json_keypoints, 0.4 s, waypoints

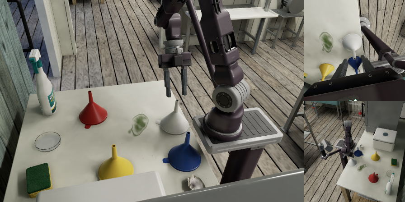R 210 -181 151, 0 45 -89, -100 0 0, 50. Camera 487 527 692, -20 -77 -61, -97 23 3
{"arm": {"points": [210.3, -235.6, 257.9, 245.1, -181.3, 150.9, 175.6, -181.4, 150.8]}}

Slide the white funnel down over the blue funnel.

{"arm": {"points": [211.0, -213.1, 205.1, 236.0, -158.5, 98.0, 184.4, -158.7, 98.3]}}
